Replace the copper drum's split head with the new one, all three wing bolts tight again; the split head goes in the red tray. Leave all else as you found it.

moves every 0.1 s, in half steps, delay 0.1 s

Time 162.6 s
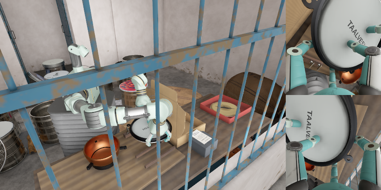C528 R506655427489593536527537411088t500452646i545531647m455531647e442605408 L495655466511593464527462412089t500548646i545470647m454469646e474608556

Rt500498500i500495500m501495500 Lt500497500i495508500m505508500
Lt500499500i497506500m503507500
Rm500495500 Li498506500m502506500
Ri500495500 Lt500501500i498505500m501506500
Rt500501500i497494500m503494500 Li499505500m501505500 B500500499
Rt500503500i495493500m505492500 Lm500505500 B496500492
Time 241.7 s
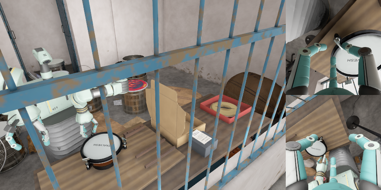C528 R395606374500600500407500536091t500446646i547527647m453526647e333570400 L406667456500600500593500536045t500535648i524486646m476485647e456615504

L461498507t500494499
L467498521t500493499
L474498534t500492498
L488498541t500493498
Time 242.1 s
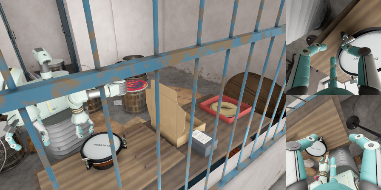C528 R394606373501600500407500536091t500446646i547527647m453526647e333570400 L401667457500600500594500535042t500530647i524486646m476485647e454615501

L502498544500500500500
L518498540
L529498531
L537500516t500503501
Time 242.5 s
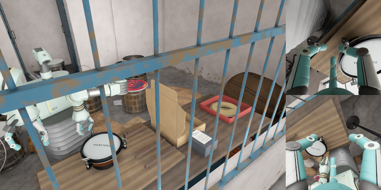C528 R394605374501600500407501536091t500446646i547527647m453526647e333570400 L402667463500600500594500534037t500523645i524486646m476485647e457616505

L538500501t500505502
L534500486t500507502
L527498473t500508503
L514498464t500507502
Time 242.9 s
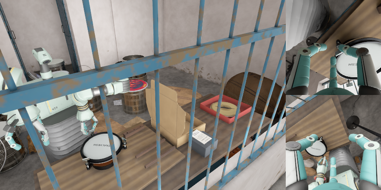C528 R394606374501600500407500536091t500446646i547527647m453526647e333571400 L408667462500600501594500535040t500527646i524486646m476485647e459615509

L499498462
L484498465
L472498475
L464498486t500497499
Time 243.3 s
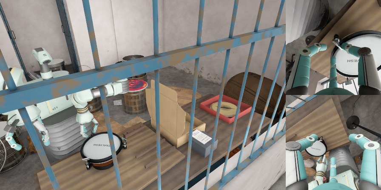C528 R395606374500600500407500536091t500446646i547527647m453526647e333570400 L407667456500600501594500535045t500534648i524486646m476485647e456615504

L462498501t500496499
L463498515t500494499
L470498527499502502500t500493498
L481498537t500493498
